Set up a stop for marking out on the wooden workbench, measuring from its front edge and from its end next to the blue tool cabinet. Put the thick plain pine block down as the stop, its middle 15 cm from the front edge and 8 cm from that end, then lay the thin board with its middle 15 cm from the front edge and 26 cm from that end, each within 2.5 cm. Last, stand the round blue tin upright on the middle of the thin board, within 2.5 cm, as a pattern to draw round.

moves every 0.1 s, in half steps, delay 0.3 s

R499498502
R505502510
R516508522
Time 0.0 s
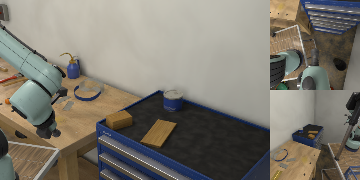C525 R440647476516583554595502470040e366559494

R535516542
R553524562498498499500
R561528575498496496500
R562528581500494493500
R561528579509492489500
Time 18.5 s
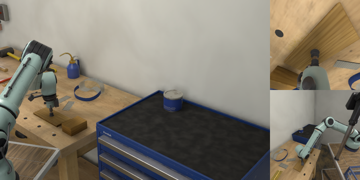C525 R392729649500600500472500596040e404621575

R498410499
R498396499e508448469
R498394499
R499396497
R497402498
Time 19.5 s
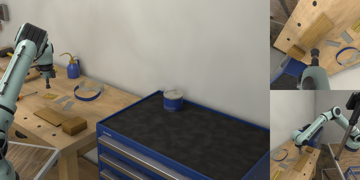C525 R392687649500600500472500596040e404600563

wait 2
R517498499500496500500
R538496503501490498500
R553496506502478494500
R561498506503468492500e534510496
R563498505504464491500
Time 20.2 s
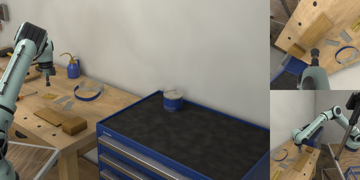C525 R395686650500600500470500595040e406600562

R561496506504464486500
R558496506506466483500
R561498506505468482500
R559498505503468481500
R557496504504468479500
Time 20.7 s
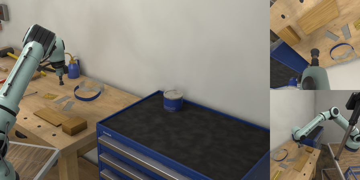C525 R412686652509599505443501582040e413602561

R557496504504468479500
R557498504502468478500
R557498504500470478500
R557496504500470478500e519504493
R559498505498470477500
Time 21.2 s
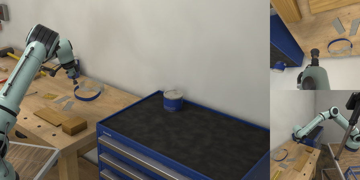C525 R429686654525596513422512561040e417601559

R557498504499470476500
R557498504497470475500
R558498502495472475500
R558498502495472475500
R558498502495472475500
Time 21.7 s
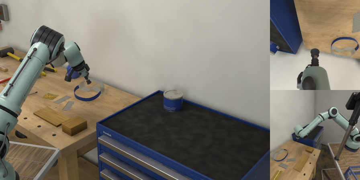C525 R445686655540589521412531536040e421602558

R558498502493472474500
R557498504493474474500
R557498504491474473500
R558498502491476473500
R558498502491476473500
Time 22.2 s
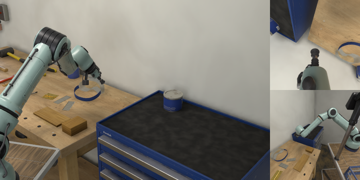C525 R462686656554579529416554509040e424604557

R558498502490476472500
R559498500487478472500e521518501
R561498501486478474500
R564498501483478475500
R564498501480476475500
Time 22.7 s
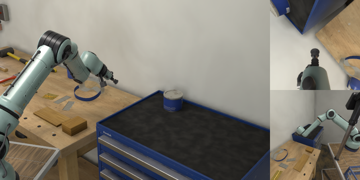C525 R479686657565567535433573485040e428608558

R565500502478476479500
R567498500478478483500
R567500500476478485500
R567498500475478484500
R567500500472478484500
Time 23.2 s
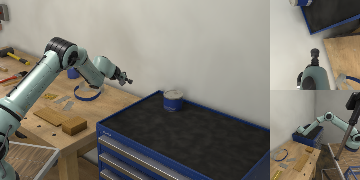C525 R498687658571559539456579458040e433615559

R568500498474476485500
R568500498474476485500
R564498501475478484500
R557498501482484488500
R544498498490492494500
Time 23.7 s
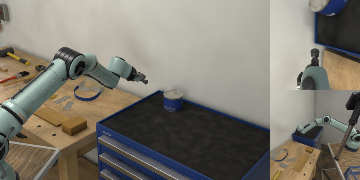C525 R517687658570559539479570432040e440627560

R523498498
hold
hold
hold
hold
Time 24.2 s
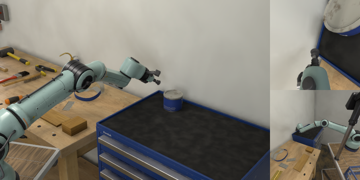C525 R529688659571559539491562422040e444637561

hold
R497494498
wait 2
R497496498
hold
R498498496498498499500
R503510495497496498500
R510522492495496497500
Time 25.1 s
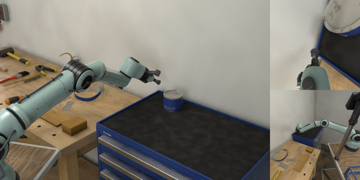C525 R529688659571559539491562422040e444636561

R515534491487490491500
R519540489477482488500
R522542488474480485500
R520542487474480485500
R521540482474478485500
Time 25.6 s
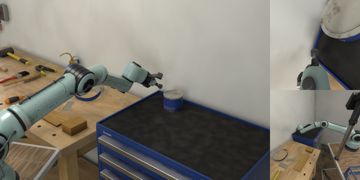C525 R533695657571559539502553415040e445642561

R522532476475480487500
R521522471483488489500
R519508470492494495500
R521500468497502498500
R523496465498510499500
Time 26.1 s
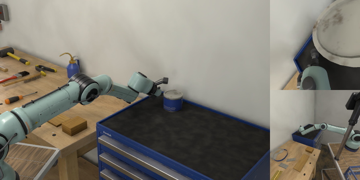C525 R539705653571559538522533408040e448649560

R528496456498516499500
R535496449498520499500
R536496445498522499500
R532496442498522499500e515500484
R531496441498522499500
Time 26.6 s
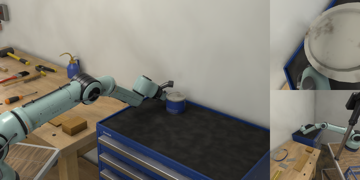C525 R546706642575559530516529406040e451647557

R530498439497524501500
R525496440497524501500
R524496437497524498500
R522496436497526498500
R518498435497526501500
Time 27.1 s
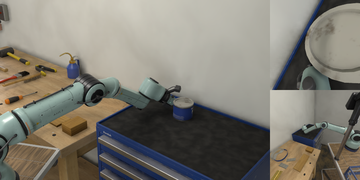C525 R556706625580559511493527404040e455647553

R513498435497526501500
R510496433497524501500
R506494432497522501500
R501496432497522501500
R496498433497518501500
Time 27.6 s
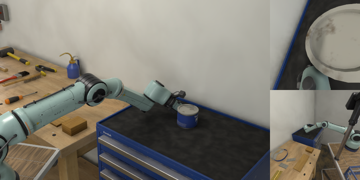C525 R562706607580559490470524408040e457644550

R493496434498516499500
R488496433497512501500e505456477
R486496436497510501500e505456474
R487496446497508501500
R488496464
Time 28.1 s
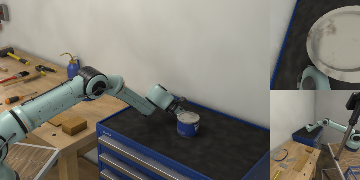C525 R561707589577559476456522413040e458634545

R492496478500502500500
hold
hold
hold
R501486510501500506500
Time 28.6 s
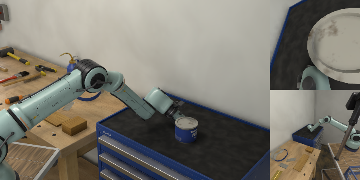C525 R560706580576559472452521415040e458628542

R505474518504500512500
R505464515509502520500
R501456510513504528500
R498452506513502532500
R497454501513502532500
R494456494514502533500
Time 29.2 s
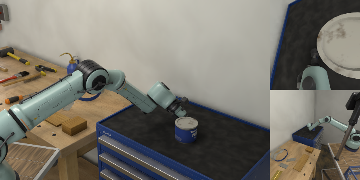C525 R561701584568568474449519416040e461628539

R491456487514502533500
R487460480514502533500
R483466475513504535500
R480474468513504535500
R475484465513502532500
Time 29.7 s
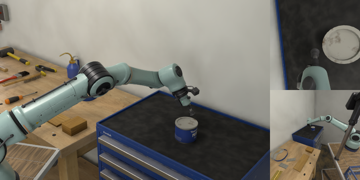C525 R560689582543589484442513420040e465628532

R474488462513502532500
R475492465513502532500
R477498466512502526500
R479500470509502520500
R486498481
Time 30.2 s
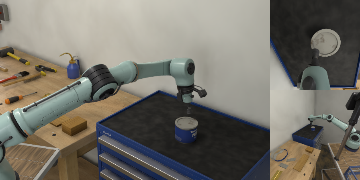C525 R554685574512599495437504422040e469628523

R494498494
R498496499500500500500
R498498499
hold
hold
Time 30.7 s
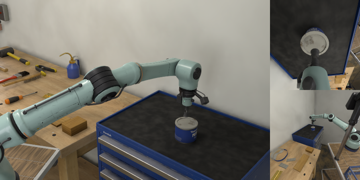C525 R551685569500600500436500423040e471626519

R497498501
R497500501
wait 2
R498496499
hold
R498504499500500500460
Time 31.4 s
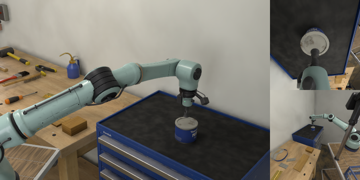C525 R551685569500600500436500423040e471626519

R499518497
R499526497
R499526497
R498522499
R498520499
R498514499
hold
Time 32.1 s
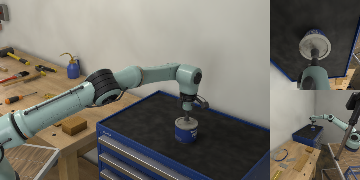C525 R552691568500600500436500423000e472629519

R498502499
R498494499
R498476499
R497454501
R497448501
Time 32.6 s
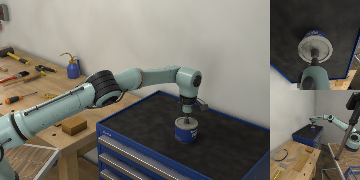C525 R552693568500600500436500423000e472629519

R498452499
R498466499
hold
hold
hold
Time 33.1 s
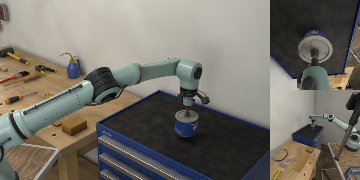C525 R552682568500600500436500423000e470626520

hold
R482496510
R464496519
R438494529
R418494538
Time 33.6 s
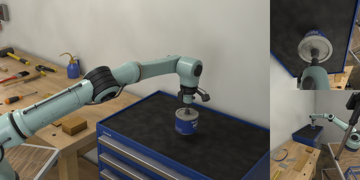C525 R550682569500600500436500423000e470625519

R410494544e470438488
R405494548
R405494548
R405494548
R406494546
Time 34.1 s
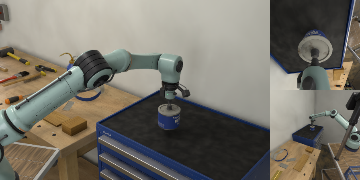C525 R529681580500600500436500423000e462608516

R406494546
R405496548
R405496548
R406496546
R406496546
